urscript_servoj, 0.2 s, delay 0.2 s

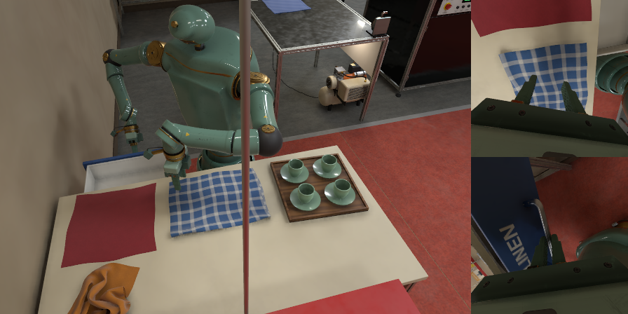R joints 42 77 -83 127 -166 25 -66, 366 -237 703, 42 49 -76, -49 -59 -65, 10. L joints 107 46 -91 112 130 -110 37, 480 194 927, 0 -1 -100, -90 -44 1, 50. Torso joints 234. Base. Camera 976 822 1774, -57 -44 -69, -59 80 -2
servoj([0.7284, 1.3419, -1.4414, 2.2079, -2.8904, 0.4288, -1.1472]) # right
rq_move(232) # right
servoj([1.8716, 0.8030, -1.5935, 1.9494, 2.2617, -1.9172, 0.6537]) # left
rq_move(139) # left
set_torso([0.234])
set_base([0.000, 0.000, 0.0000])

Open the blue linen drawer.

servoj([0.6773, 1.3701, -1.4087, 2.2116, -2.8827, 0.4005, -1.1486]) # right
rq_move(255) # right
servoj([1.8725, 0.8032, -1.5936, 1.9505, 2.2623, -1.9175, 0.6547]) # left
set_base([0.000, 0.000, 0.0004])
